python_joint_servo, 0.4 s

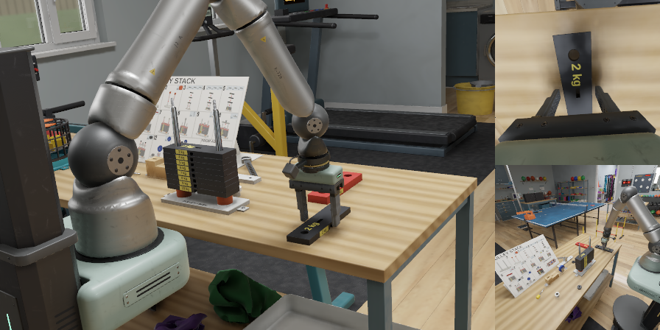R joints 8 37 -15 118 27 24 -47, 472 -153 802, 7 0 -100, -5 100 0, 68. Torso joints 498. Base. Camera -554 -801 1294, 74 61 -28, 61 -79 -9
arm.servo_j([0.136, 0.647, -0.260, 2.066, 0.464, 0.417, -0.818])
arm.gripper.move(0.068)
torso.move(0.498)
base.move(0.000, 0.000, 0.000)

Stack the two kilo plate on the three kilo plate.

arm.servo_j([0.146, 0.660, -0.249, 2.066, 0.471, 0.401, -0.826])
